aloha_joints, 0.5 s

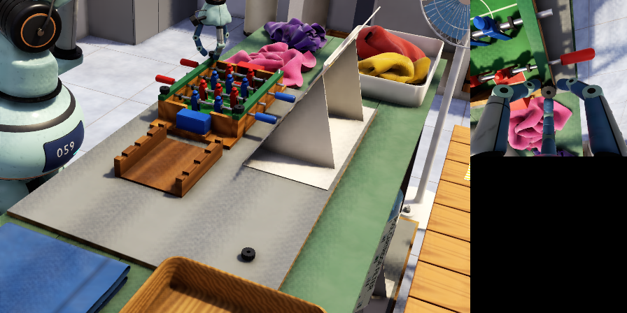R joints -66 34 94 -12 48 -63, 195 491 106, 0 0 -100, -73 68 0, 31, tips 0 -23 146, 21 12 147, -20 11 146. Torso joints 230. Base. Camera 885 -962 726, -32 79 -52, 91 41 6
[-1.157, 0.597, 1.647, -0.211, 0.838, -1.101, 0.22, 0.000, -0.023, 0.146, 0.021, 0.012, 0.147, -0.020, 0.011, 0.146, 0.230, 0.000, 0.000, 0.000]

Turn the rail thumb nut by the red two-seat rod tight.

[-1.156, 0.598, 1.646, -0.207, 0.838, -2.253, 0.22, 0.000, -0.023, 0.146, 0.021, 0.012, 0.147, -0.020, 0.012, 0.146, 0.230, 0.000, 0.000, 0.000]
